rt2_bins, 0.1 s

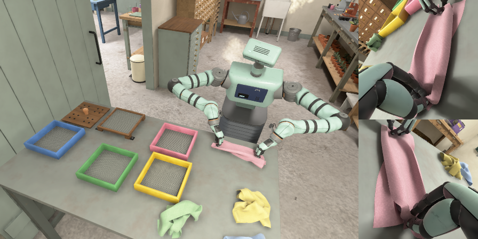R 529 -121 13, 1 2 -100, 75 66 2, 1, tips 13 34 103, 18 47 105, 3 48 104. L 533 112 11, 1 -1 -100, -72 70 -1, 0, tips 13 -37 102, 18 -48 104, 3 -47 104. Base. Camera 1404 -91 858, -74 -22 -63, -32 94 4

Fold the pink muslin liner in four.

0 129 129 130 127 129 130 255 128 128 128 128 128 128 128 128 128 128 129 131 128 129 130 255 128 128 128 128 128 128 128 128 128 128 128 128
